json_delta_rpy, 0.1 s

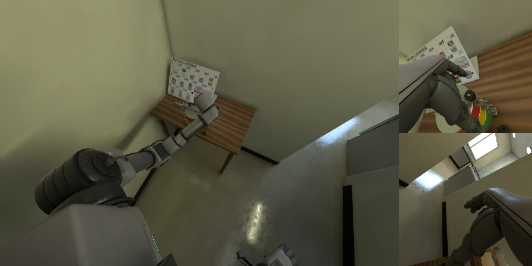R 362 -267 156, 25 -40 -88, 96 2 27, 96, tips 15 -12 123, 26 105 124, 5 106 125, -16 106 122, -40 102 103. L 544 468 232, 4 3 -100, -68 -73 -4, 69, tips 15 12 123, 26 -101 126, 5 -42 78, -11 -40 66, -27 -38 59. Base. Head 55 60. Camera 198 55 883, 28 41 -87, 82 -57 0

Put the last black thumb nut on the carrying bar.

{"left": {"grip": 0.73}}
